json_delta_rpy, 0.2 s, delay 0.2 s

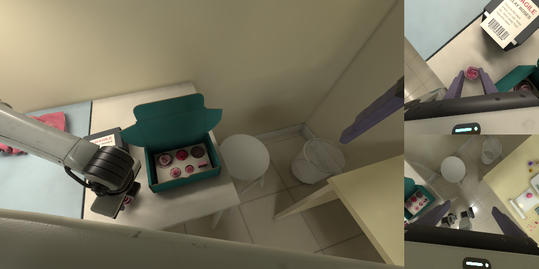R 313 -276 318, 12 -6 -99, -42 -91 0, 128. L 258 251 34, 4 27 -96, 99 -13 0, 45. Base. Head 7 55. Camera 142 9 565, 57 7 -82, 13 -99 0

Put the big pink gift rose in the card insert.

{"left": {"position": {"x": 22.1, "y": -11.0, "z": 23.1}, "rotation": {"roll": 0.1, "pitch": 0.0, "yaw": -12.2}, "grip": 0.33}}
